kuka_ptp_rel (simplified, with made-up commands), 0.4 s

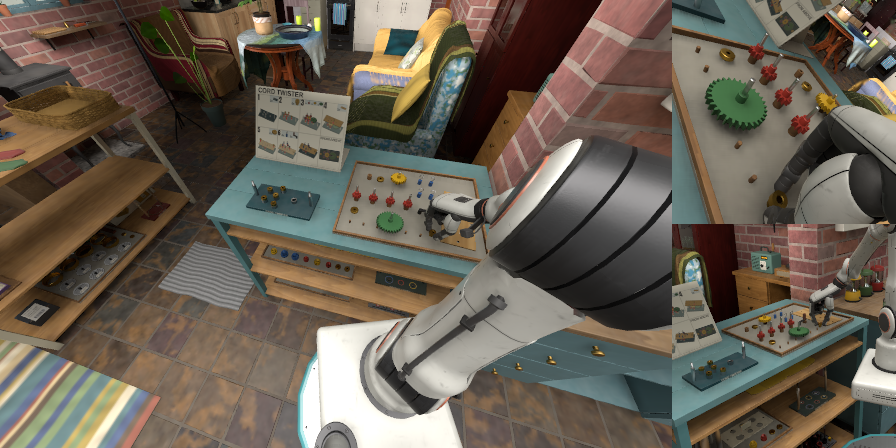R joints 50 1 130 40 54 -120, 439 -227 34, 5 1 -100, 95 31 5, 5, tips 21 47 177, 22 85 178, 9 62 97, -14 57 86, -30 57 77. Torso joints 434. Base. Head -6 51. Camera 16 148 645, 62 -6 -78, -10 -100 0

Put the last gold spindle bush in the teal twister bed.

PTP_REL {A1 -0.26, A2 -3.89, A3 -2.71, A4 -6.30, A5 5.41, A6 4.76}
GRIP(0.0)
SET_middle({middle_x 0.1, middle_y 1.1, middle_z -2.5})
SET_ring({ring_x 0.2, ring_y 1.7, ring_z -1.6})
SET_little({little_x 0.2, little_y 0.2, little_z -1.2})
